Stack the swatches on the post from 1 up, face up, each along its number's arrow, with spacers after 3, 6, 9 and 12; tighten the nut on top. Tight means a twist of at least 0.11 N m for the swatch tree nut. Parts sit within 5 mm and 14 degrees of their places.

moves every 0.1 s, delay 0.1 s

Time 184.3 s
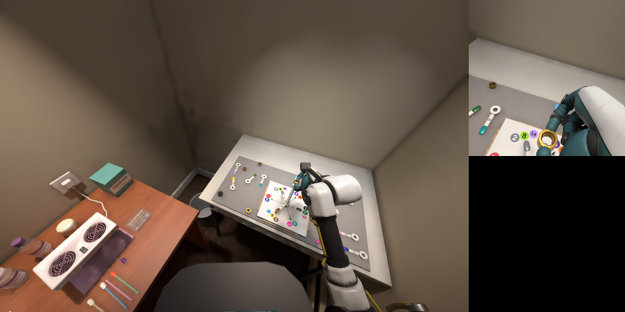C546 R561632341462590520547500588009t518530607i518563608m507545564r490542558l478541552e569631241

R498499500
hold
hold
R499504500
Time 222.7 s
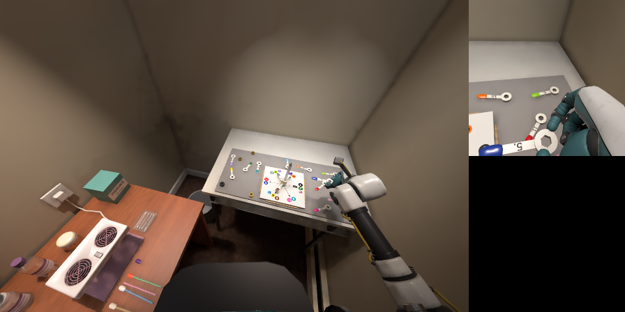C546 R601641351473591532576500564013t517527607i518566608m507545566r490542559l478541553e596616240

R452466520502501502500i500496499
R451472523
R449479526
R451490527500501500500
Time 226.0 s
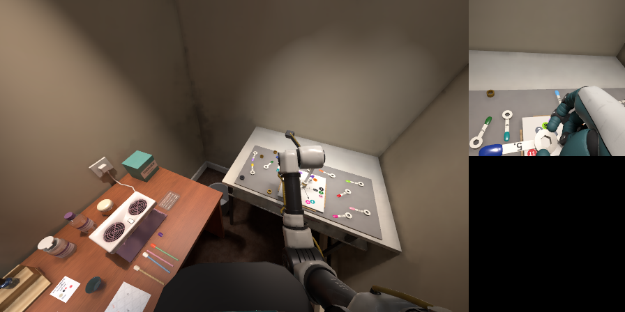C545 R564630370474591533579500561012t518527607i517565608m507544567r490542560l479541554e546627271

hold
hold
hold
hold
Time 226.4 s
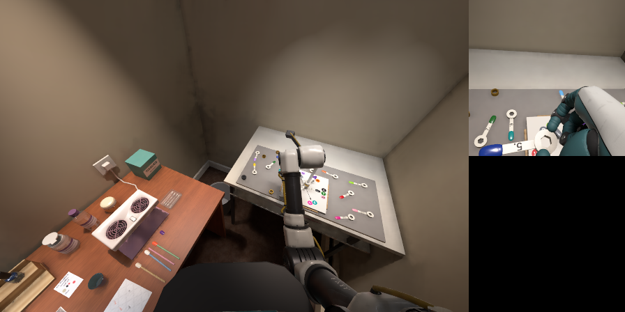C546 R564631370473591533579501561012t518527607i517565608m507544567r490542560l479541554e545627269

hold
hold
hold
hold
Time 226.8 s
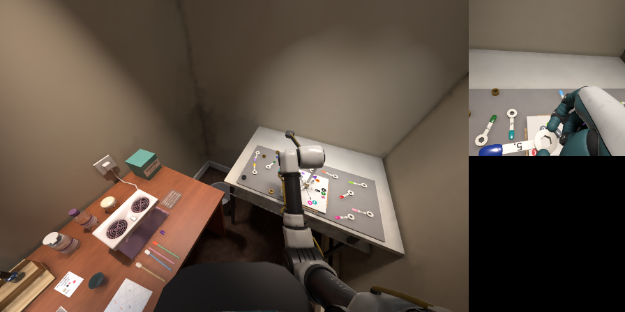C546 R564630370473591533579501561012t518527607i517565608m507544567r490542560l479541554e545627270

hold
hold
R494508500500497500500
R489519502500494500500
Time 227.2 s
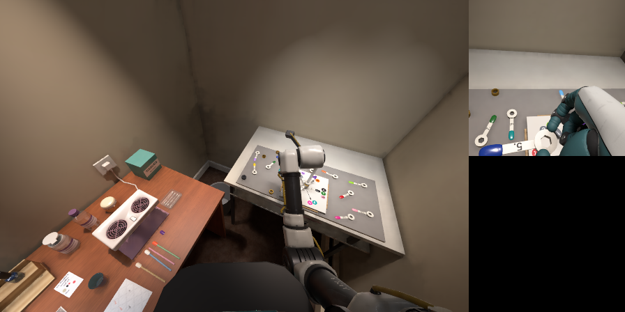C546 R564630370473591533579501562012t518527607i517565608m507544567r490542560l479541554e545627270

R484532504500491500500
R481538506500489500500
R479542506501487500500
R477545506501486500500
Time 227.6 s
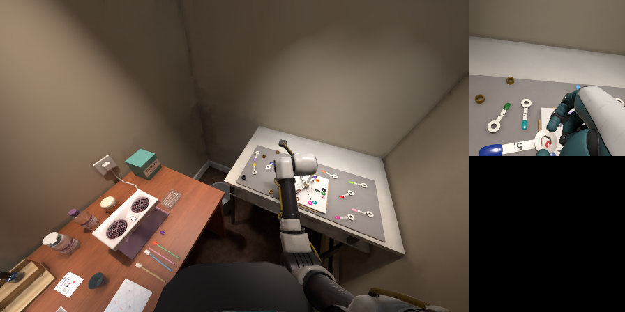C546 R558643372470591529571501571012t518527607i517565608m507544567r490542560l479541554e543628266

R477547505501486500500
R478547504501487500500t499502499i501496498
R482543503501488500500t499503499
R486537502501490500500t499503498i501495497m500501499r500500499l500500499
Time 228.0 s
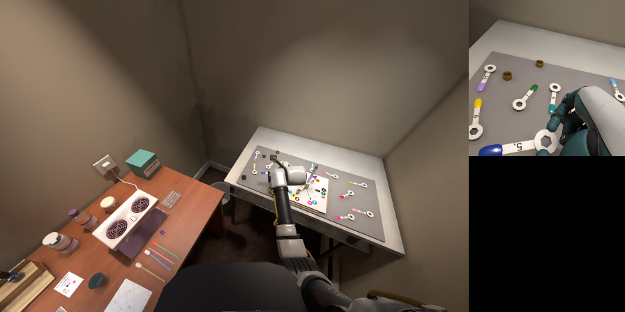C546 R550661374465591524557501582012t517527607i518565608m507544567r490542560l479541554e541630263

R491529502501492499500
R494521501500495499500i501495498m500501498r500500498
R497511500l500500499
R498503499500499500500t499501499i500496499m500499500r499500500
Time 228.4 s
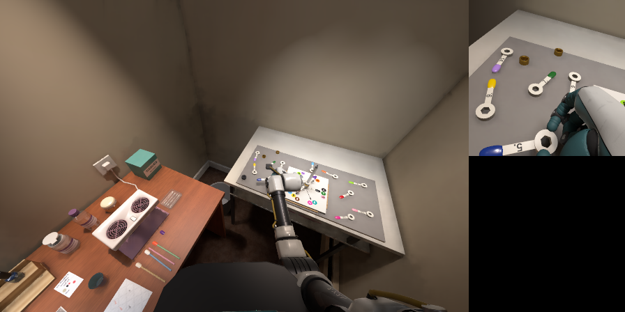C546 R546672374463591520548500588013t517527607i518565608m507545565r490542558l479541553e541630263

R499499499m500499502l500500501
Rr500500502
Rt500502498m500500502
R500502499
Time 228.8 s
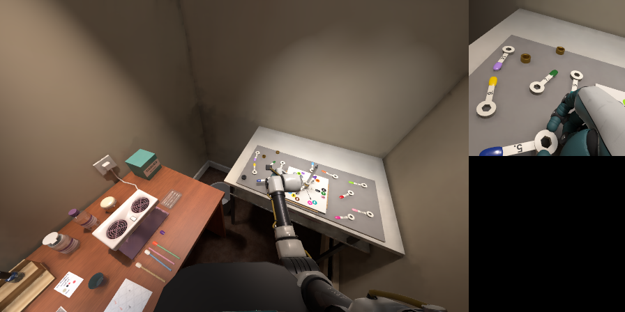C546 R546673374463591520548500588013t516527607i517565608m507544567r490542559l478541553e541630263

R500510500
R500516500
R500515500
R500510499t500501499i501498499
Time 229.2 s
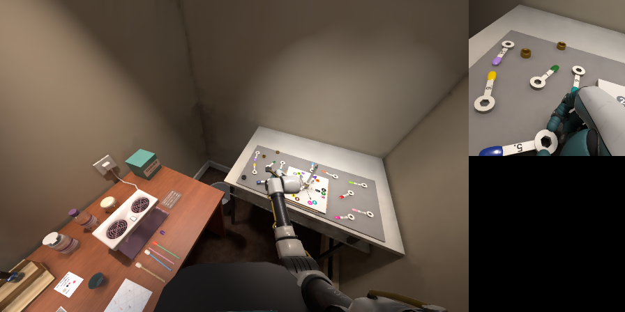C546 R547677375463591520548500588013t517527607i517565609m507544568r490542560l478541554e541630264

R499505499t500500501i500499500
Rt500498500i500502500
Rt499495500i499505500
Rt499494499i499508499m500500502r500499502l500500501
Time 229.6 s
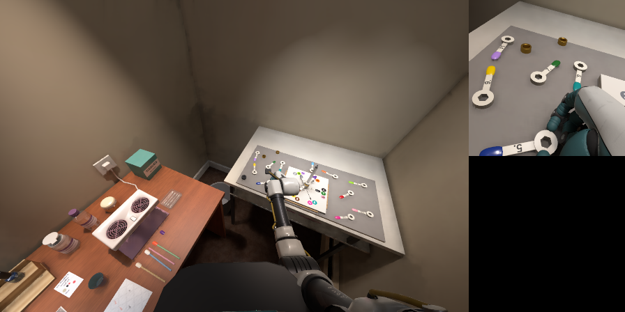C546 R547680375463591520548500588014t517526607i517566609m507544568r490542560l478541554e542629264

Rt500497499i499506499m500500504r500500502l500500502
Ri500502500m500500505r500500502
Rr500500502l500500502
R499495499i500499500m500500502r500500502
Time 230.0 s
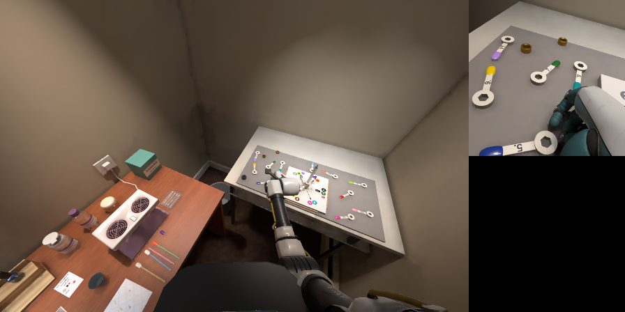C546 R547680375463591520548500588021t516522606i517572608m507544572r490542562l478541556e542629264

R499491499m500500501r500500502l500500502
R499486499m500500501r500500502
R499484499
R498490499r500499501l500499501
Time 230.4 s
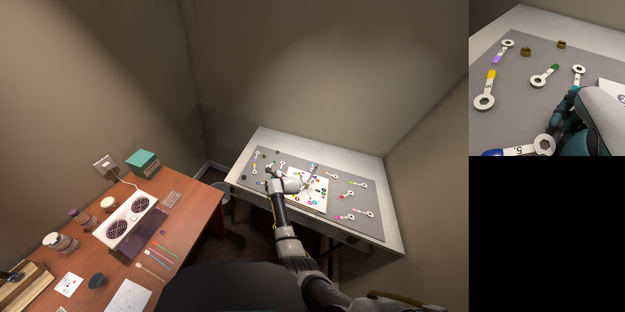C546 R547677374463591520548500588021t517522606i517572608m507544574r490541565l478541558e541630263

R498499500r500499501
R498503499l501499502
R499501500l501499501
hold
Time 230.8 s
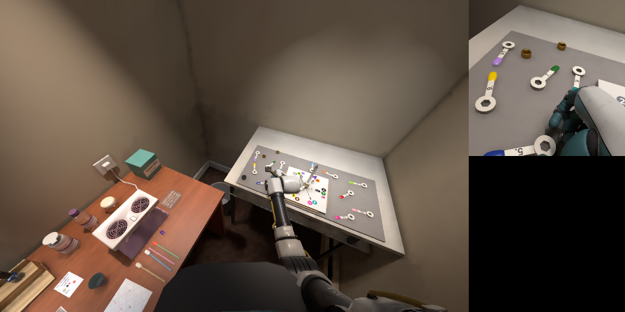C546 R546676374463591520548500588021t517522606i517572608m507544574r490540566l478540559e541630263

hold
hold
R499503499501501500500
R499507499
R498511499
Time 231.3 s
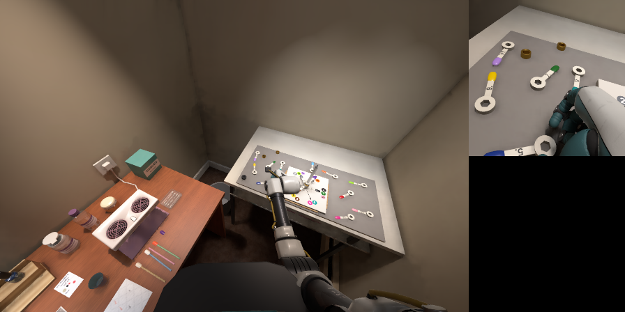C546 R546677375463590521549500587021t517522606i517572608m507544574r490540566l479539559e541630263

R499509500t501505501i501495500
R499507500
Ri501495500
R499500499t500502500i500495500
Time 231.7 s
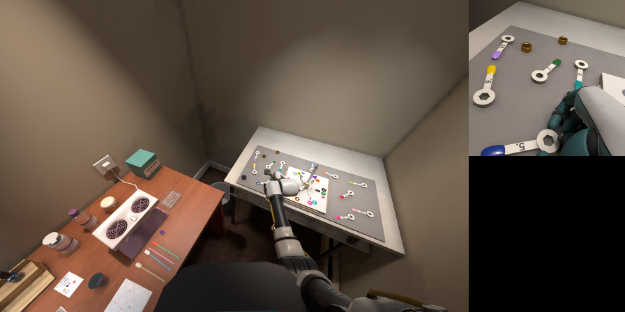C546 R546681375463590521549499587015t517526607i517567608m507544574r490540566l479539559e541630264

Rt500499500i500497500
Rt499499499i500498499
Rt500502498i501497498m500500497r500500497l500500497
Rl501500497
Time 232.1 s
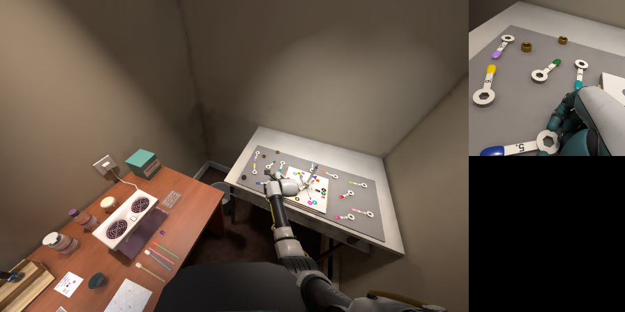C546 R546681375463590521549499587014t517525607i517565608m507544574r490540566l479539559e541630264

Rt500504499i500496499m500500497r500500497
Ri500496499m500500497r500500497l501501498
R499496500m500500497l500500498
R499493500m500500497r500500497l500500498
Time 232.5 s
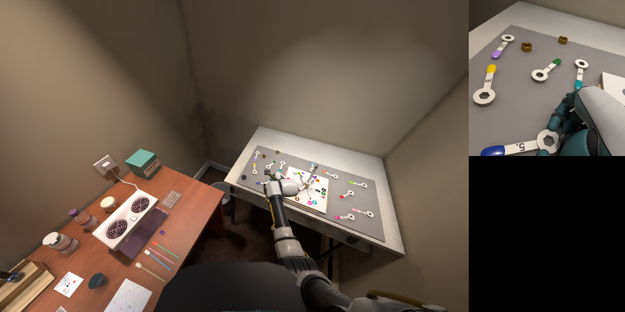C546 R546681375463590521549499587013t517527607i517565608m507544570r490540562l479540556e541630264

R499487500i501495498m500500497r500500497l500500498
R499479499
R503470498500502500500m500500497r499501498l500501498
R509460498501505499500
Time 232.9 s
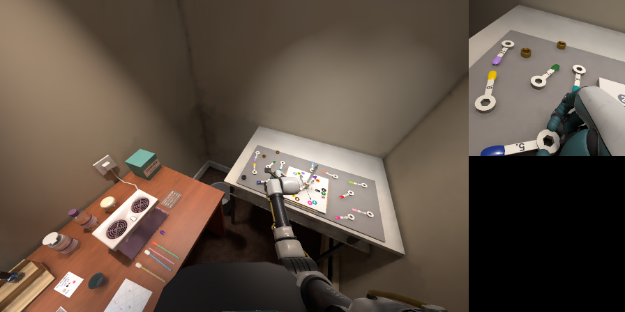C546 R546676374463590521549499587013t517527607i518565608m507544566r491540559l479540553e541630263

R517452497501509499500
R523446495501511498500m500501500r500502499l500501499
R529445494501512498500
R533445493501512498500
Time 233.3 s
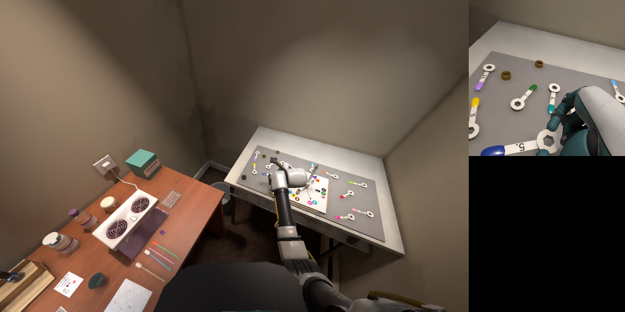C546 R553658374467591527559497581013t517527607i518565608m507544565r490542557l478541552e542630262

R535447492501512498500
R538449492501512498500
R542453492501512499500
R547458492500512500500
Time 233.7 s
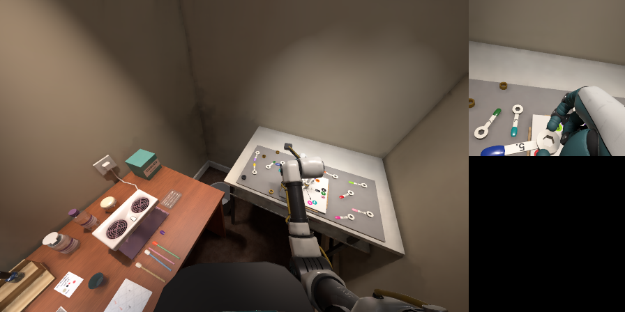C546 R567639371474591533571495570013t517527607i518565608m507545565r490542557l478541552e549629264

R549467492499512501500
R549478492498511502500
R542493492498510503500
R529506493498508503500
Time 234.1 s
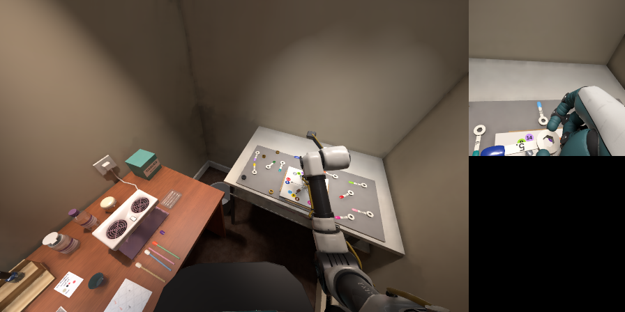C546 R584629369477591535580496560013t517527607i518565608m507545565r490542557l478541552e566625266

R515511494499506502500
R505506497
hold
hold
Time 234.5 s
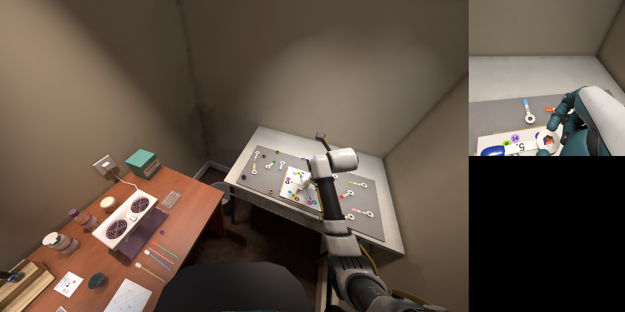C546 R592632367477591536585500553013t517527607i518565608m507545565r490542557l478541552e572624264

R499505499500499501500
R499512499500498502500
R499515499
R499512499
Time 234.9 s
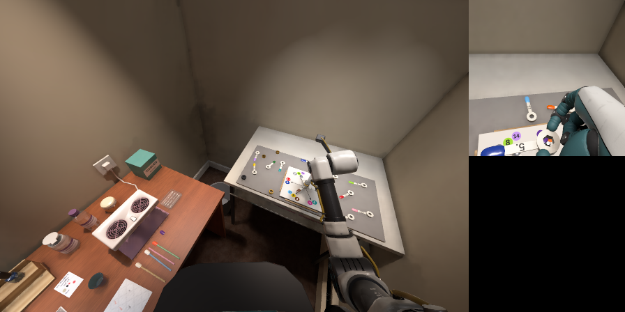C546 R592635367475590535584501555013t517527607i518565608m507545565r490542557l478541552e573624263

R498510499
R498512499
R499520499
R499529500
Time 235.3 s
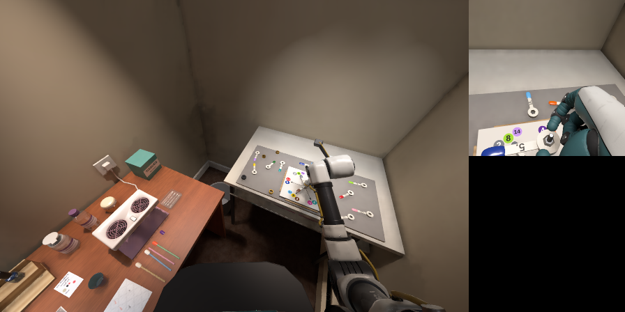C546 R592640367475590535584501555013t517527607i518565608m507545565r490542557l478541552e573625261

R499538500
R499543500
R499543499
R499538499
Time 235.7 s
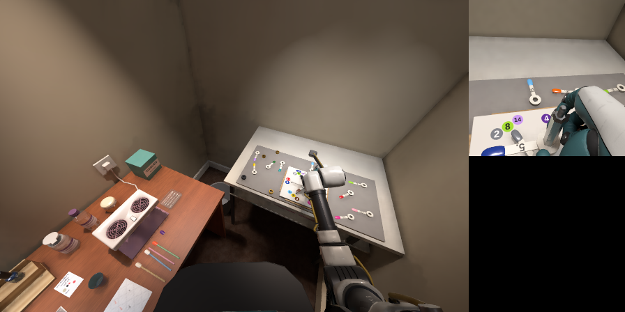C546 R592655367475590535584502555013t517527607i518565608m507545565r490542557l478541552e569627258

R499529499
R499520499t500502499i500496499
R499510500t500501500i500499500
R499504500t500499500i500501500
